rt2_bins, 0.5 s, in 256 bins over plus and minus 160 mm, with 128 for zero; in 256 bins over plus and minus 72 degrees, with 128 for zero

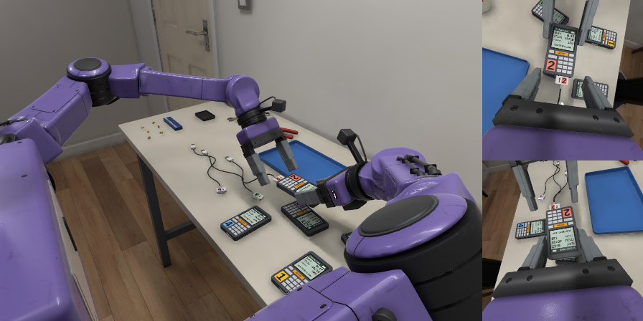R 585 59 873, -9 80 -59, 99 11 0, 60. L 565 152 882, 7 -62 -78, -99 -12 0, 80. Camera 154 -362 1299, 45 74 -50, 84 -54 -4

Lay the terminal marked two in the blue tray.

0 128 128 128 128 128 128 122 137 102 126 121 127 128 38
